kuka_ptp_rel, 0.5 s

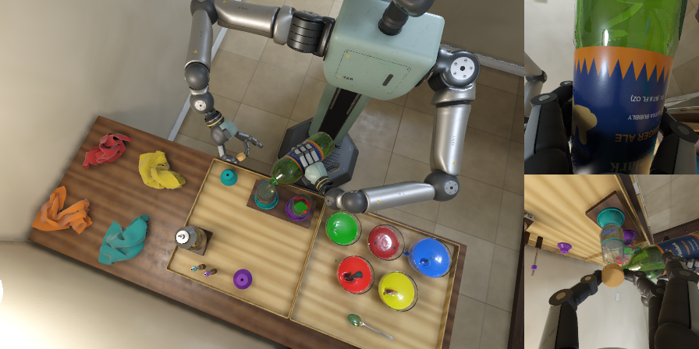R joints 126 94 -120 119 -55 25 -24, 484 -327 266, 37 64 -68, -86 51 1, 23, tips 0 -19 144, 23 78 145, 0 21 146, -23 78 145. L joints 68 20 -80 89 -61 40 26, 381 -127 191, -61 -69 -38, 32 22 -92, 79, tips 0 56 143, 23 -42 147, 0 -40 147, -23 -39 147. Torso joints 811. Base. Camera 769 -135 1232, -25 -10 -96, -33 94 -1

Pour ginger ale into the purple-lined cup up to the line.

R: GRIP(7.8)
L: GRIP(63.8)
